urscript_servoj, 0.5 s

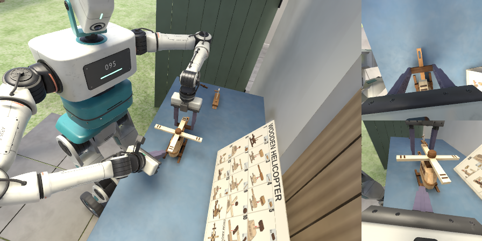R joints 75 48 -101 112 -67 27 -51, 397 6 39, 2 81 -58, 100 -2 0, 0. L joints 92 50 -98 123 85 -85 0, 383 194 57, 4 3 -100, 95 29 5, 71. Torso joints 338. Base. Camera 691 -408 733, -35 63 -69, 82 57 11
servoj([1.3107, 0.8419, -1.7633, 1.9475, -1.1744, 0.4751, -0.8824]) # right
rq_move(255) # right
servoj([1.6064, 0.8745, -1.7051, 2.1424, 1.4840, -1.4807, 0.0002]) # left
rq_move(113) # left
set_torso([0.338])
set_base([0.000, 0.000, 0.0000])

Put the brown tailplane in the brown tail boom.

servoj([1.3097, 0.8411, -1.7637, 1.9462, -1.1745, 0.4748, -0.8825]) # right
rq_move(254) # right
servoj([1.5931, 0.8857, -1.6956, 2.1017, 1.5324, -1.4675, -0.0570]) # left
rq_move(133) # left
